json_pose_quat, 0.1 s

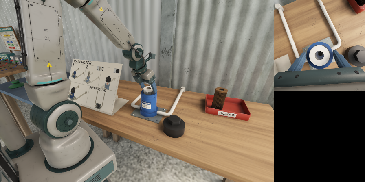R 488 1 159, 43 0 -90, -1 -100 -1, 80. Base. Camera 16 -425 457, 60 66 -44, 72 -69 -4
{"arm": {"position": [0.488, 0.001, 0.159], "rotation": [0.003, -0.975, 0.006, -0.222], "gripper": 0.080}, "base": [0.000, 0.000, 0.000]}

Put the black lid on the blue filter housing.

{"arm": {"position": [0.486, -0.011, 0.185], "rotation": [-0.005, -0.977, -0.045, -0.208]}}
